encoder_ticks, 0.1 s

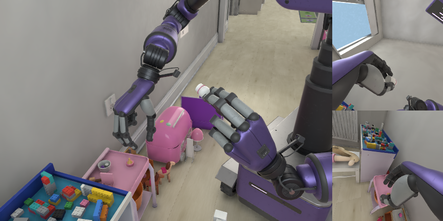R joints 10 55 -24 118 24 -56 61, 651 -445 436, 2 23 -97, 97 -23 -3, 48, tips 26 45 218, 42 119 219, 11 119 219, -17 71 115, -37 68 105. L joints 23 9 -53 77 5 59 68, 566 -165 685, -3 -95 33, -61 -24 -75, 25, tips 26 -54 217, 42 -103 219, 11 -105 219, -18 -75 98, -39 -73 89. Torso joints 244. Camera 1165 252 1078, -59 -62 -51, -71 70 -4
2156,2670,1774,3388,2325,1410,2745,48,26,45,218,42,119,219,11,119,219,-17,71,115,-37,68,105,2310,2146,1449,2924,2105,2716,2826,25,26,-54,217,42,-103,219,11,-105,219,-18,-75,98,-39,-73,89,244

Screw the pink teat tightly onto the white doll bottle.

2194,2629,1742,3350,2236,1338,2737,48,26,45,218,42,118,219,11,120,219,-17,71,116,-37,68,105,2311,2146,1449,2923,2105,2718,2826,10,28,-74,212,40,-94,216,11,-95,215,-18,-76,98,-38,-73,89,244
